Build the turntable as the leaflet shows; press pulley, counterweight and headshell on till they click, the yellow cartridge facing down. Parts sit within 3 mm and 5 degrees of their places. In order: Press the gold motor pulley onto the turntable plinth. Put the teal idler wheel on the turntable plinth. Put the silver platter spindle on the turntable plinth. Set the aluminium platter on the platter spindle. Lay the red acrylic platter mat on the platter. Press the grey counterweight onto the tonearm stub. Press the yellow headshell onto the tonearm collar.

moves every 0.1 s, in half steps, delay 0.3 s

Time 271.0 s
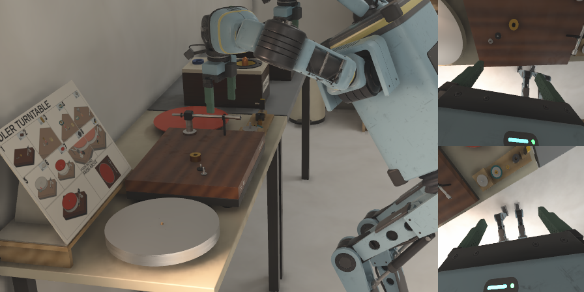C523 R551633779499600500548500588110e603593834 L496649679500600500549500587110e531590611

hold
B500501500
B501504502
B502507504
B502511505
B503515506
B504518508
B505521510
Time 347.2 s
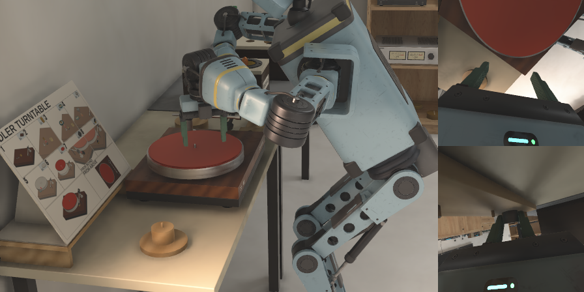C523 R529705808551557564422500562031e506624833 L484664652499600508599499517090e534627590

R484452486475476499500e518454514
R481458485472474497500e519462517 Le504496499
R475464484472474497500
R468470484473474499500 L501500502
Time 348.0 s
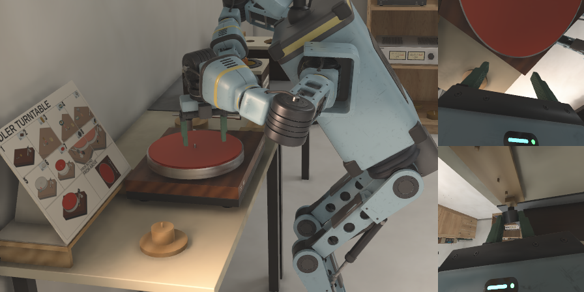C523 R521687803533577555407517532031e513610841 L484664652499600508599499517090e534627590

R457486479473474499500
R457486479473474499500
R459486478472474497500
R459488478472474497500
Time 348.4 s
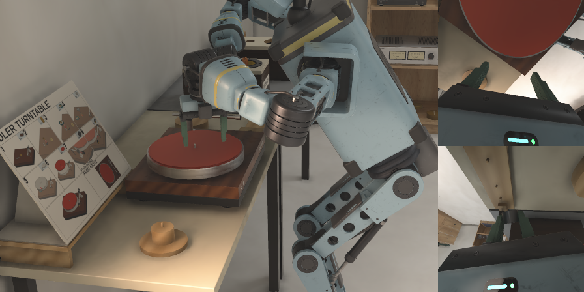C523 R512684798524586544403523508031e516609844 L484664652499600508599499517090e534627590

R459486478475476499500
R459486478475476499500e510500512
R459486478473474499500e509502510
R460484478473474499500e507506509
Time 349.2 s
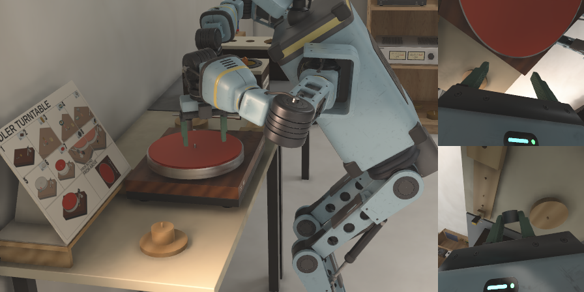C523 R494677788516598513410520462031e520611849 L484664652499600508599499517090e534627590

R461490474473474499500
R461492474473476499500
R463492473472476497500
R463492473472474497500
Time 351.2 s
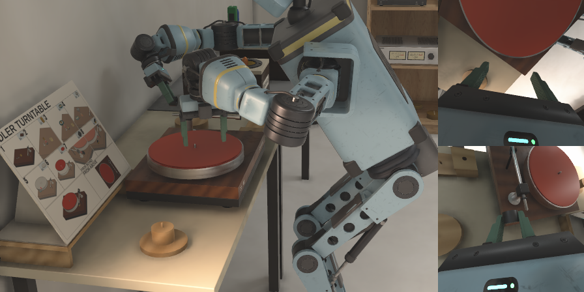C523 R455671757546571447479451415031e500635819 L484664652499600508599499517090e534627590

hold
R498502492
R495508481
R488516466
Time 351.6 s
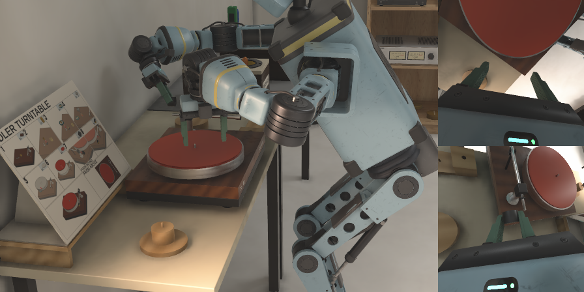C523 R455671757546571447480450416031e500635819 L484664652499600508599499517090e534627590

R484524452501500502500
R484524452e486500450
R487518462e490500457
R495508474
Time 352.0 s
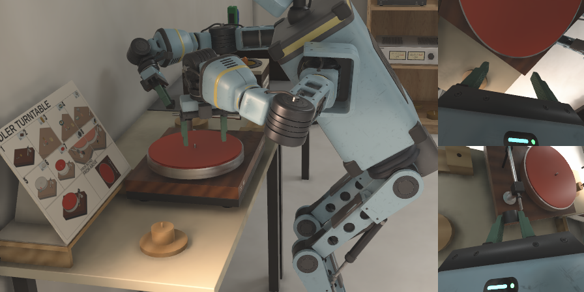C523 R453674752546571447479450416031e498637811 L484664652499600508599499517090e534627590

R511504487
R519500495
R522500496
R517498495
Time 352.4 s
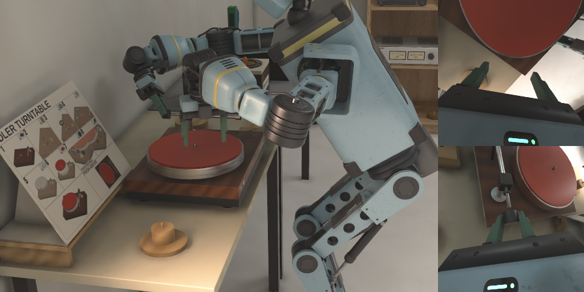C523 R452677744545572447480451415031e497637807 L484664652499600508599499517090e534627590

hold
hold
hold
R512500497
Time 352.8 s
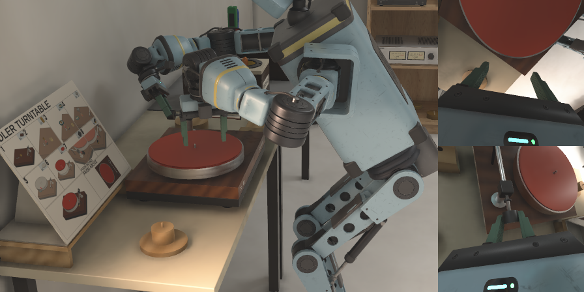C523 R456678743545572447480451415031e498638811 L484664652499600508599499517090e534627590

R523500493
R527500492
R523498493
R519500495
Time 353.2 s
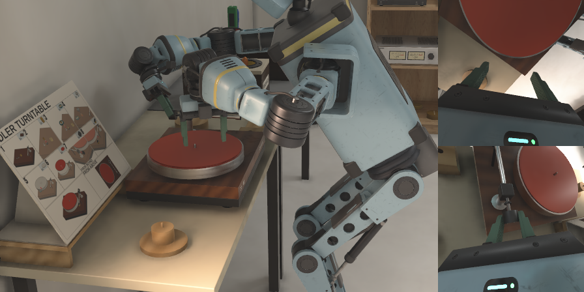C523 R458678743545572447480450416031e498638813 L484664652499600508599499517090e534627590

R521500494e503496512
R527500492
R533500491
R535500490
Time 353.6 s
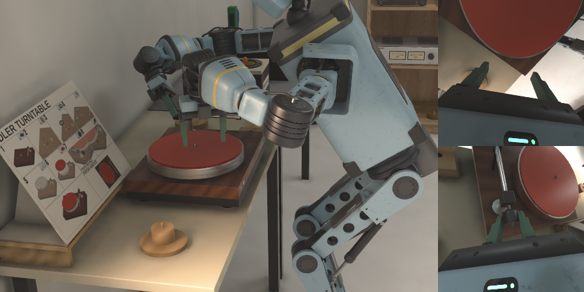C523 R460678742543572446479450416031e499638817 L484664652500600508599499517090e534627590

hold
hold
R523500492
R513500494
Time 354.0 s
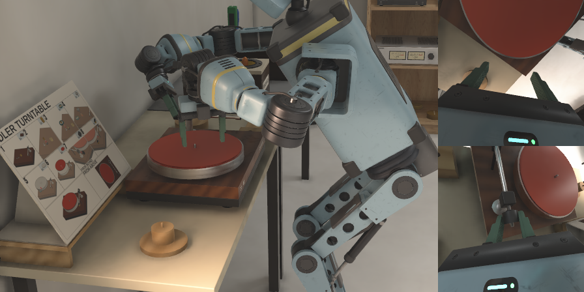C523 R460678742542573446479450416031e500638819 L483664652500600508599499517090e534627590

R504500499
R496500501
R496500501
hold
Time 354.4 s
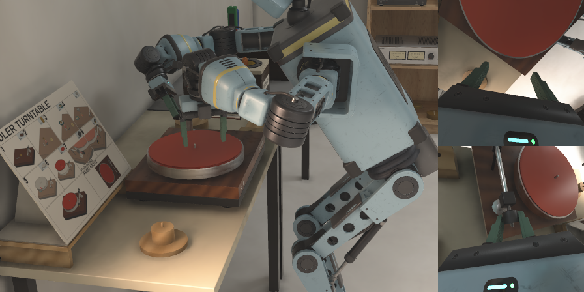C523 R460678742543572446479450416031e500638817 L484664652499600508599499517090e534627590

hold
R496500501500498500523
hold
R496500501
hold
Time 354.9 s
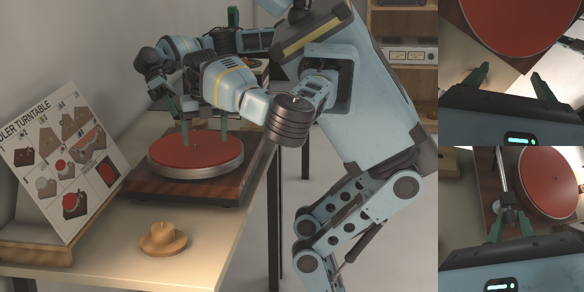C523 R461678742545572447480450416031e499638816 L484664652499600508599499517090e534627590

R497492503
R493480510
R488470518502502499500
R486462525509506502500
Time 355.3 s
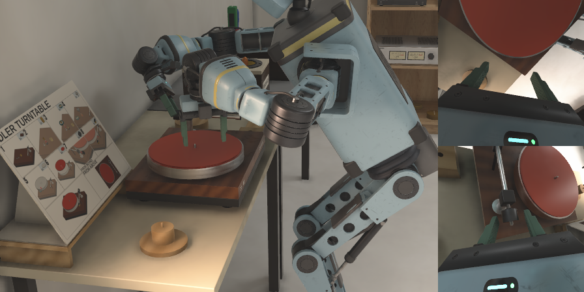C523 R460677742545572447480450416054e499638815 L484664652499600508599499517090e534627590

R489464526516510504500e505460517
R492472523519516509500
R495482520523518508500
R495484520525518507500
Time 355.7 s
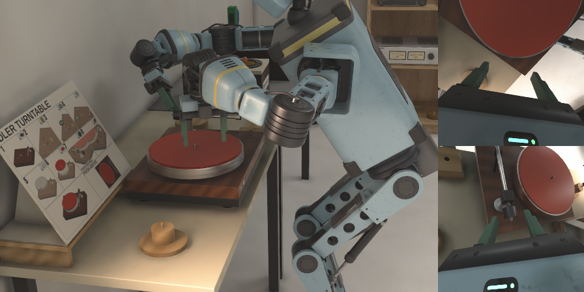C523 R457670746543575449478454414054e499632817 L484664652499600508599499517090e534627590

R497486519523516508500
R498486515519514507500
R497490511512510505500
R499496504505504503500
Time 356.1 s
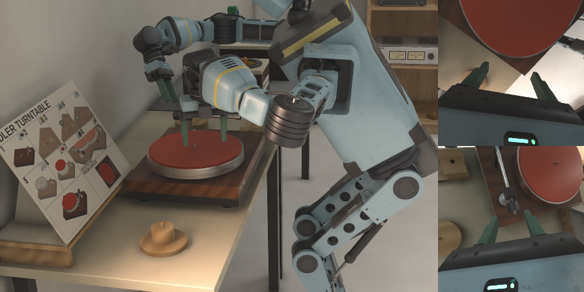C523 R456666752530586459468469411054e501625821 L484664652499600508599499517090e534628590

R501500502
hold
hold
B497501499
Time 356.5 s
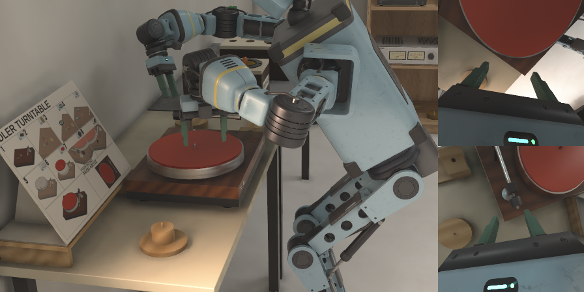C523 R456664753526589463464473411054e501622822 L484664652499600508599499517090e534628590

B486505494
B472511488
B459517484
L507498496502500501500 B452520481
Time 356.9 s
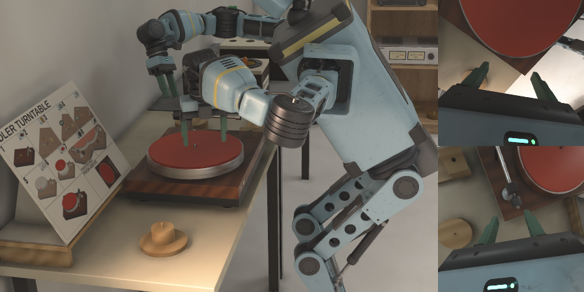C523 R456665753526589462464473411054e504622822 L484664652500600508599499516090e535628589

B449521480
B452519480
B459516483
B471512488
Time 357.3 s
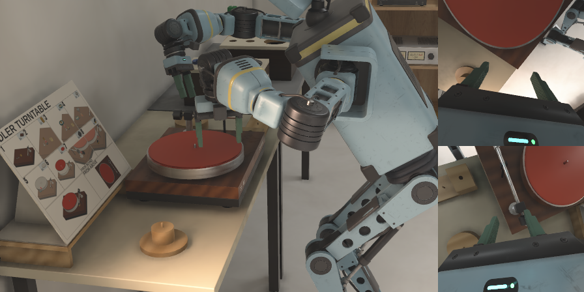C523 R476664750524589461460473413054e528622815 L498664648500600509599499511090e546628581

B486506494
hold
hold
hold
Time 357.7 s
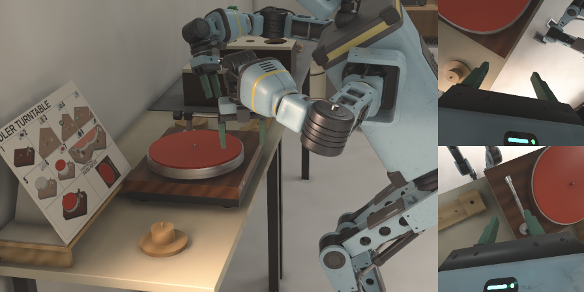C523 R492664746522589460456473414054e544622811 L511664643500600509600500507090e553628576

hold
hold
hold
hold
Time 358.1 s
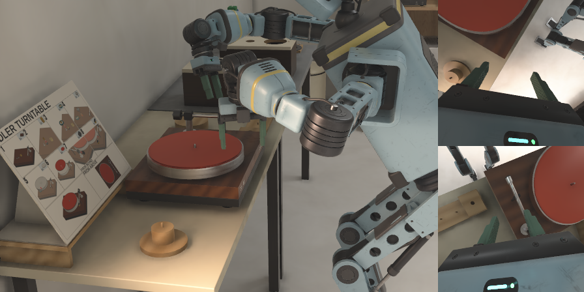C523 R491665747522589460456473415054e543622811 L509664644500600509600499507090e553628576

hold
R501500502503502501497
R505502513510506503500
R513504527517512506495
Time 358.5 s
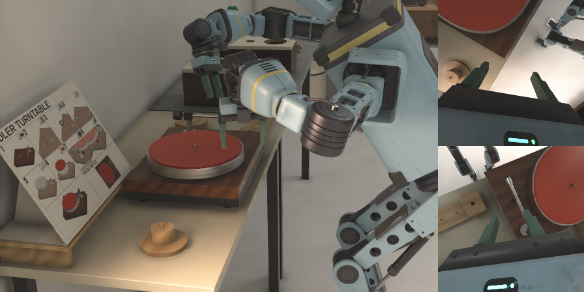C523 R491664747522589460456473415054e543622811 L509664643500600509600499507090e553628576

R517506536524518508500
R517506543527520509500
R517506543529520508500
R519506542529522508496e521466522
